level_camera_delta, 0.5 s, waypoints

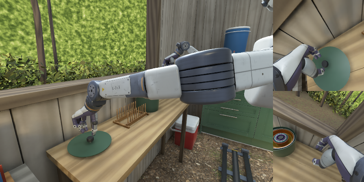R 259 76 1094, -15 97 -21, -82 -1 57, 38, tips 15 21 125, 24 73 126, 6 73 125, -10 41 66, -21 39 60. L -206 298 500, 0 100 0, 87 0 -50, 40, tips 15 -19 124, 24 -74 125, 6 -75 125, -10 -40 66, -22 -39 60. Base. Camera 362, 0 24 97, 100 0 0

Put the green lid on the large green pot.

R500500500t500500500i500500500m500500501l500500500 L502537501500499500491t500495500i500505500m500505500r500500499l501500500
